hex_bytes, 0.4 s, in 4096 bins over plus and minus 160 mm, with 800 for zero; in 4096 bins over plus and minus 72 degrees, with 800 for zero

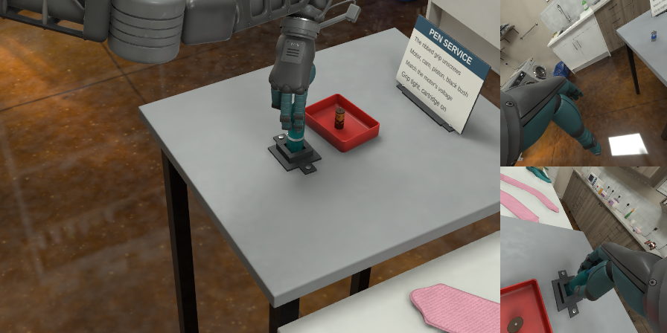R 71 838 1083, -2 100 -4, -28 -5 -96, 21, tips 17 28 124, 25 65 125, 7 63 125, -10 43 56. L -331 779 1404, 0 100 0, -71 0 -70, 96, tips 15 12 123, 21 -106 124, 4 -106 125, -13 -107 122. Camera 916, 0 66 75, 100 1 0

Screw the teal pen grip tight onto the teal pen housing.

7FC8077FD7FA82B4769BF7F47718027F58858038008998018007E5840800800800800800800000800800800800800800800800800800800800
